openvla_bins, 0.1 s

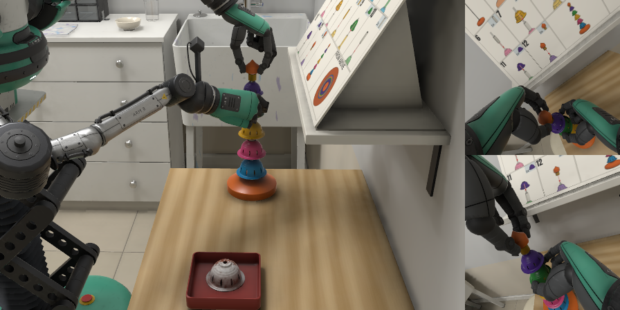R 42 -103 1184, 26 12 96, 95 12 -27, 23, tips 16 20 124, 16 71 125, 7 45 62, -10 43 56, -22 42 51. L 45 -191 1146, 2 89 46, -100 0 4, 21, tips 15 -26 124, 24 -62 125, 5 -62 125, -10 -43 56, -22 -42 51. Base. Camera 653, -1 -89 -45

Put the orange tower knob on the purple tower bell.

128 128 128 128 128 128 19 128 128 128 128 128 128 128 128 128 128 128 128 128 128 128 128 128 128 129 163 145 17 128 128 128 128 128 128 128 128 128 128 128 128 128 128 128 128 128 128
